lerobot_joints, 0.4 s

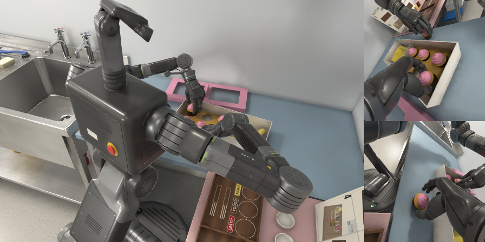R joints 45 73 -62 136 90 -56 -37, 254 -173 42, 0 1 -100, 0 100 1, 62, tips 15 8 125, 24 85 126, 6 85 125, -10 40 66, -21 39 60. L joints 58 23 -56 90 89 -86 -54, 418 20 59, 0 0 -100, 36 93 0, 41, tips 16 -19 124, 24 -76 125, 6 -75 125, -10 -41 59, -22 -41 53. Torso joints 319. Base. Camera -394 -568 857, 58 47 -66, 63 -77 1
{"right_j1.pos": 45.2, "right_j2.pos": 72.6, "right_j3.pos": -62.3, "right_j4.pos": 135.9, "right_j5.pos": 90.3, "right_j6.pos": -55.8, "right_j7.pos": -36.7, "right_grip.pos": 65, "right_thumb_x.pos": 14.8, "right_thumb_y.pos": 8.3, "right_thumb_z.pos": 124.5, "right_index_x.pos": 23.5, "right_index_y.pos": 85.1, "right_index_z.pos": 125.5, "right_middle_x.pos": 5.9, "right_middle_y.pos": 85.4, "right_middle_z.pos": 125.2, "right_ring_x.pos": -10.1, "right_ring_y.pos": 40.4, "right_ring_z.pos": 66.3, "right_little_x.pos": -21.1, "right_little_y.pos": 39.1, "right_little_z.pos": 59.6, "left_j1.pos": 58.4, "left_j2.pos": 23.2, "left_j3.pos": -56.3, "left_j4.pos": 90.4, "left_j5.pos": 89.3, "left_j6.pos": -85.8, "left_j7.pos": -54.2, "left_grip.pos": 43, "left_thumb_x.pos": 15.9, "left_thumb_y.pos": -19.3, "left_thumb_z.pos": 124.3, "left_index_x.pos": 23.9, "left_index_y.pos": -75.9, "left_index_z.pos": 125.3, "left_middle_x.pos": 6.1, "left_middle_y.pos": -75.4, "left_middle_z.pos": 124.7, "left_ring_x.pos": -9.8, "left_ring_y.pos": -41.4, "left_ring_z.pos": 59.3, "left_little_x.pos": -21.7, "left_little_y.pos": -41.1, "left_little_z.pos": 53.4, "t1.pos": 319.3, "forward.pos": 0.0, "left.pos": 0.0, "turn_left.pos": 0.0}

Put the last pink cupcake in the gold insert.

{"right_j1.pos": 44.3, "right_j2.pos": 72.6, "right_j3.pos": -62.9, "right_j4.pos": 135.4, "right_j5.pos": 89.3, "right_j6.pos": -54.8, "right_j7.pos": -37.3, "right_grip.pos": 65, "right_thumb_x.pos": 14.9, "right_thumb_y.pos": 7.9, "right_thumb_z.pos": 124.5, "right_index_x.pos": 23.5, "right_index_y.pos": 84.8, "right_index_z.pos": 125.5, "right_middle_x.pos": 5.9, "right_middle_y.pos": 85.6, "right_middle_z.pos": 125.2, "right_ring_x.pos": -10.1, "right_ring_y.pos": 40.4, "right_ring_z.pos": 66.4, "right_little_x.pos": -21.5, "right_little_y.pos": 39.1, "right_little_z.pos": 59.5, "left_j1.pos": 56.7, "left_j2.pos": 23.1, "left_j3.pos": -56.9, "left_j4.pos": 89.4, "left_j5.pos": 88.1, "left_j6.pos": -84.5, "left_j7.pos": -56.0, "left_grip.pos": 28, "left_thumb_x.pos": 16.8, "left_thumb_y.pos": -24.2, "left_thumb_z.pos": 123.5, "left_index_x.pos": 23.3, "left_index_y.pos": -72.4, "left_index_z.pos": 124.4, "left_middle_x.pos": 6.0, "left_middle_y.pos": -73.2, "left_middle_z.pos": 124.2, "left_ring_x.pos": -9.9, "left_ring_y.pos": -40.9, "left_ring_z.pos": 59.9, "left_little_x.pos": -21.1, "left_little_y.pos": -40.2, "left_little_z.pos": 54.1, "t1.pos": 319.3, "forward.pos": 0.0, "left.pos": 0.0, "turn_left.pos": 0.0}
